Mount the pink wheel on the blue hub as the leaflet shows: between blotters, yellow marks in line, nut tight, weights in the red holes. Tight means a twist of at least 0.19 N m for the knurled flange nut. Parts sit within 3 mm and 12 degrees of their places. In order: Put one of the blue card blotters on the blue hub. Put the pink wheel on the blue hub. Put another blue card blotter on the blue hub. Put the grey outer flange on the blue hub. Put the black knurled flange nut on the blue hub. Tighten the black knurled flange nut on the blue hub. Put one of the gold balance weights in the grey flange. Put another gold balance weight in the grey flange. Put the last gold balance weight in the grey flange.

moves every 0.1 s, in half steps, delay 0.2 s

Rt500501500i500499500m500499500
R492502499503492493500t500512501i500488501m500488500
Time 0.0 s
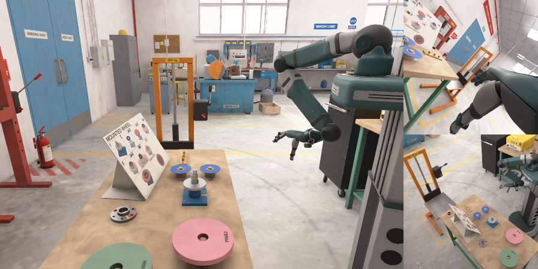C518 R596610529470588536452453574096t515488623i521606624m504606625e592514541

R483504495509482480500t500511501i500487501
R467506490519466467500t500514501i500487501m500488500
R453510487527450453500t500513500i500488500m500488500
R442514484536438441500t500512500i500489500m500488500
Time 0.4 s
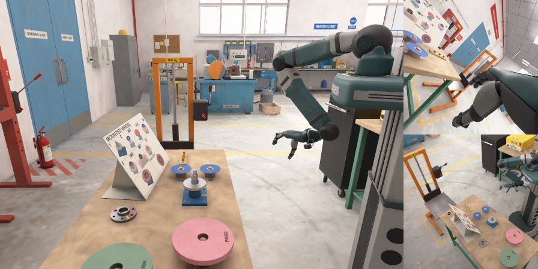C518 R594611528475589538442455568081t515498624i521594625m504596625e590512540

R436518482542428437500t500512500i500490500m500488500
R433520478546424437500t500511500i500489500m500488500
R433520478550422439500t500510500i500488500m500488500
R436520477551422441500t500509500i500488500m500488500
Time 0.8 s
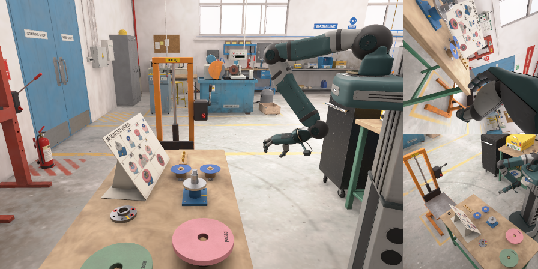C518 R582614526490584554405476521053t515513625i521580626m504581625e578504531

R438520478553422446500t500509500i500494500m500495500
R440520479554422449500t500503500i500496500m500495500
R439520481553422451500t500503500m500497500
R441520481554424455500t500503499i500495499m500498499
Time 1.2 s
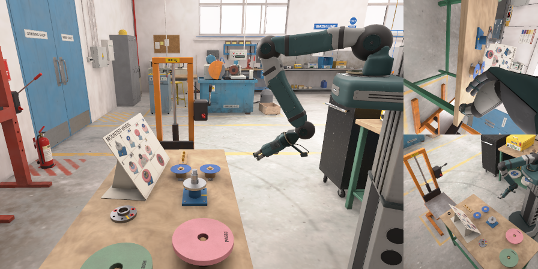C518 R568618522480559578412525459029t515524625i521568626m504569626e566498515

R442520482553424457500t501513496i500490497m500495498
R442520484555424458500t500505499i500497499m500498499
R441520486554424460500t501509498i500495498m500496499
R442520488551424461500t499495502i500506501m500502501
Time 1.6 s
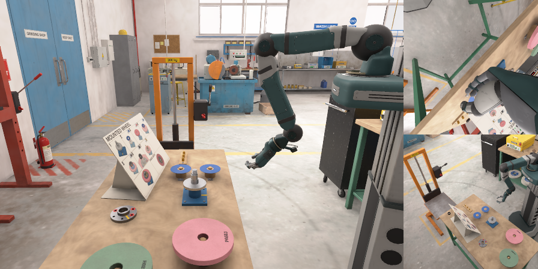C518 R556621519455541580450563440017t516531623i521561624m504565624e562496508

R441518490551424463500
R445516492546428468500i500506502
R451514492540438473500i500502501
R458518497528454479500
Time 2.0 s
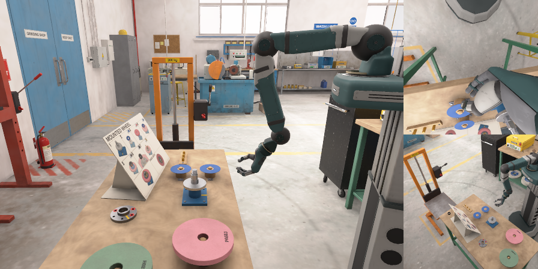C518 R542625516425530559502590456021t515529624i521565625m504566625e560496502

R464526502517470485500
R472528504509484493500
R482522506503494497500
R490516504
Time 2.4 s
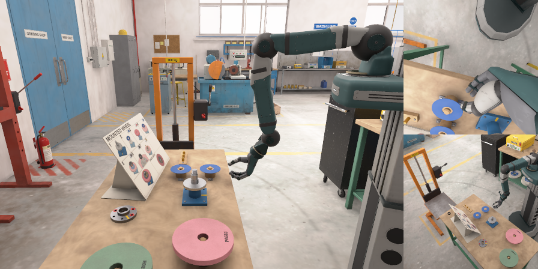C518 R534629515414531540524594477024t515528624i521566625m504566625e559497501

R492510503
R497508501
R497504501
hold
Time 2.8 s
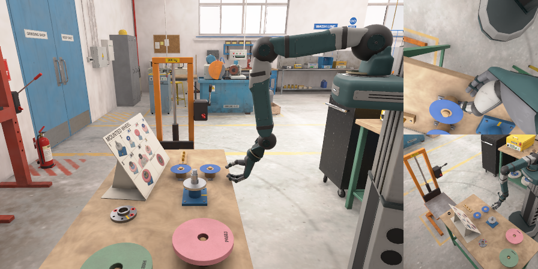C518 R531632516414531539525594478024t515528624i521566625m504566625e560500501

R500500500
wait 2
R497502501
R485506509
R473508517
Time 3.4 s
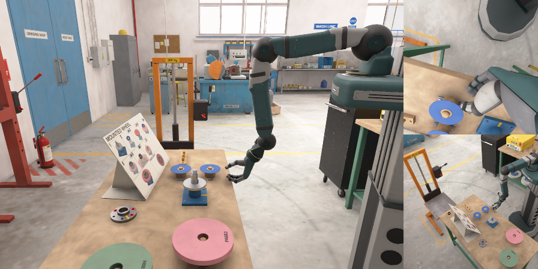C518 R531633516414532539525594478024t515528624i521566625m504566625e560501501

R465506520500502500500
R465504520
R467504516
R475502513
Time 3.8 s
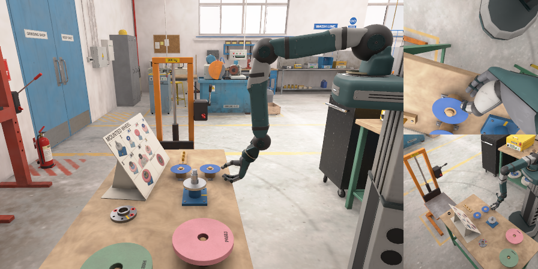C518 R526634519414532540525594478023t515528624i521566625m504565625e560501501

R480502511
R487502510m500503501
Rm500503501
hold
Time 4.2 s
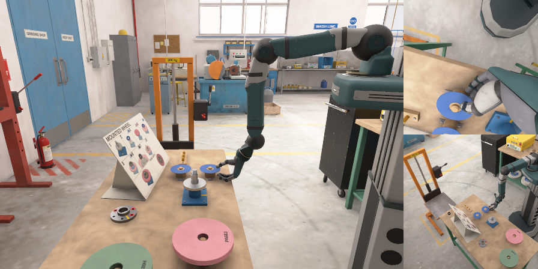C518 R521634521414532540525594478023t515528624i521566625m504565625e560501502

Rm500503501
hold
Rt500505500i500495500m500496500
Rm500494500
Ri500495500
Rt500504500i500495500m500494500
Rt500504500i500495500m500494500
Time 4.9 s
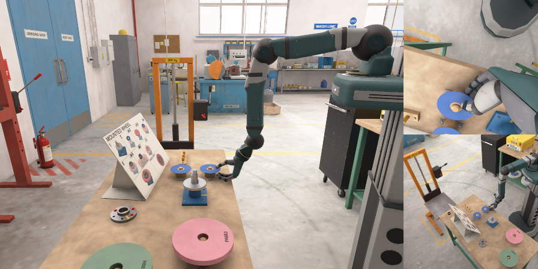C518 R520634521414532540525594478017t515531624i521563625m504563626e560502502

Rt500504500i500495500m500494500
Rt500504500i500494500m500494499
Rt500504500i500494500m500495499
Rt500504500i500494500
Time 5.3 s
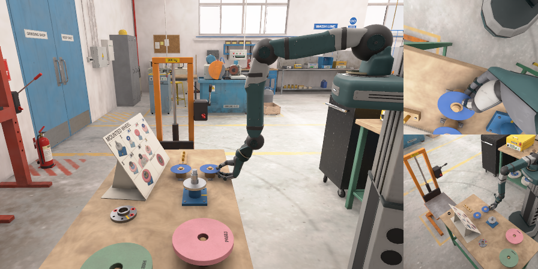C518 R520634522414531540524595478006t515535624i521557626m504556626e560502502

Rt500502499i500498499m500499499
Rt501506498i499497498m500499499
Rt501510496i499496497m500497498
R500498500501500503500
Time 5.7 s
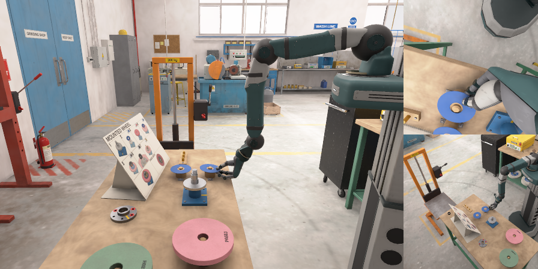C518 R521634522414531540524595478000t515537625i521552626m504552625e560502502

R500486500503500512500i500495498m500495498
R501472498507500520500
R502454496509500525500
R498440488510498528500m501497499
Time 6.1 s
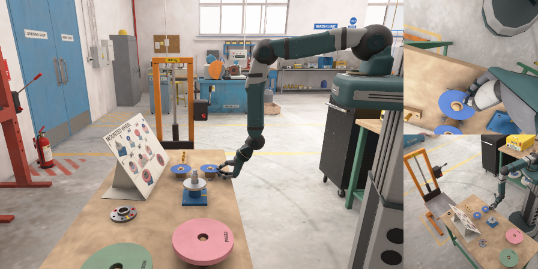C518 R520633522413528541521596479000t515540624i521552625m504552625e560502502

R489432465507492520500
R477430440504484510500
R470436422503480503500
R467446410501478503500
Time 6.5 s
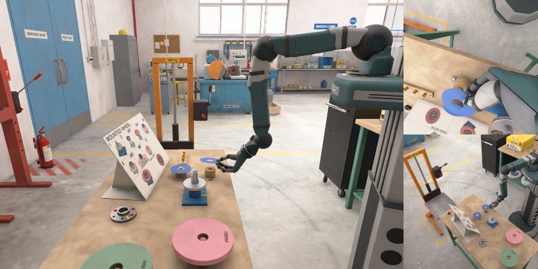C518 R520621518409511540505599485000t515539624i521551625m504551625e559498500

R464454405499478502500
R465460403500478500500
R466470405500478500500
R468484411500480500500
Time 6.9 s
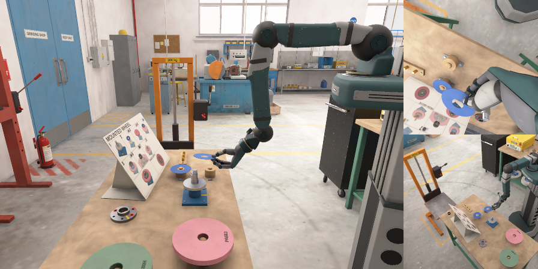C518 R512608498403509524506599486000t515539624i521551625m504551625e556485484

R474494428500484500500
R481502446500488500500
R488508467500492500500
R493512480
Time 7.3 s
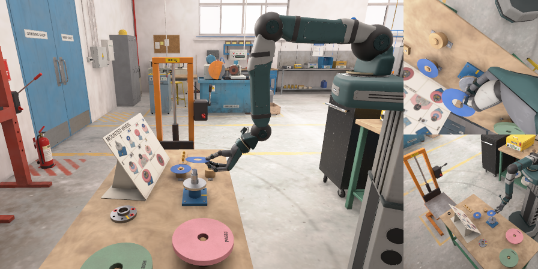C518 R507605483401509512508599487000t515539624i521551625m504551625e556483476

R499512491500498500500
R500510496
R501506498
R500504500
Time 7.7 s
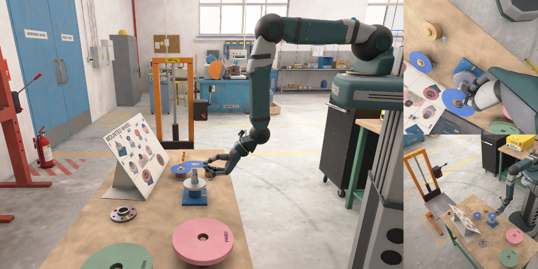C518 R505607478401509509508599488000t515539624i521551625m504551625e556485473

hold
hold
hold
R496508500499500487500
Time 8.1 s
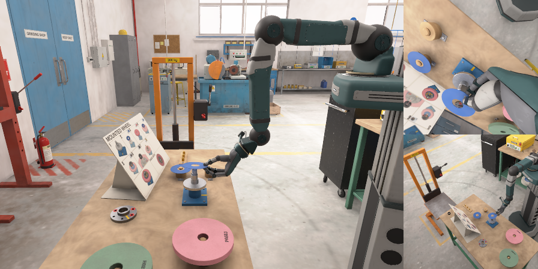C518 R505608478401509509508599488000t515539624i521551625m504551625e555486473

R492516503500500474500
R490522502500500470500
R495528502500500474500
R497532501500500485500
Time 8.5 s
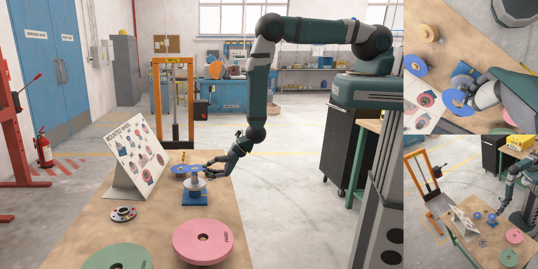C518 R504611478403520509519597488000t515539624i521551625m504551625e556484473

R500534500
R502534501t500509497i500496499m500497498
R504530500
R504524500
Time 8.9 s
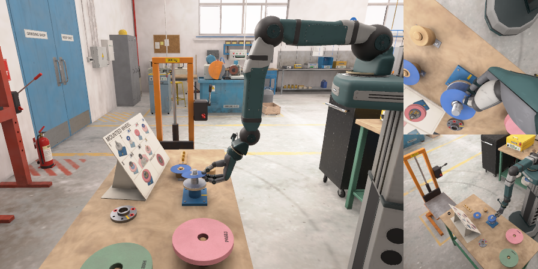C518 R503618478405529509528595488000t515539624i521552625m504551625e555486473

R504518500
R502510501
hold
hold
